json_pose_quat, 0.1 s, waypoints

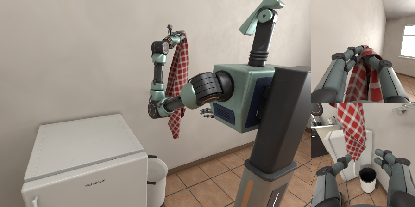R 476 -173 912, 38 91 -13, 92 -39 -1, 55, tips 0 -37 145, 12 36 147, -12 35 147. L 510 73 1458, 46 -83 32, -87 -49 0, 0, tips 0 3 146, 12 -8 148, -12 -4 147. Camera -395 687 1419, 83 -43 -35, -44 -90 4
{"right": {"position": [0.476, -0.173, 0.912], "rotation": [0.367, -0.627, -0.414, -0.548], "gripper": 0.055, "thumb": [0.000, -0.037, 0.145], "index": [0.012, 0.036, 0.147], "middle": [-0.012, 0.035, 0.147]}, "left": {"position": [0.510, 0.073, 1.458], "rotation": [0.409, 0.504, -0.296, 0.700], "gripper": 0.000, "thumb": [0.000, 0.003, 0.146], "index": [0.012, -0.008, 0.148], "middle": [-0.012, -0.004, 0.147]}}

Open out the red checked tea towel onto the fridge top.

{"right": {"position": [0.471, -0.162, 0.837], "rotation": [0.371, -0.626, -0.419, -0.544], "thumb": [0.000, -0.036, 0.146], "middle": [-0.012, 0.036, 0.147]}, "left": {"position": [0.511, 0.068, 1.468], "rotation": [0.417, 0.498, -0.294, 0.701], "thumb": [0.000, -0.030, 0.122], "index": [0.012, 0.021, 0.131], "middle": [-0.012, 0.021, 0.131]}}
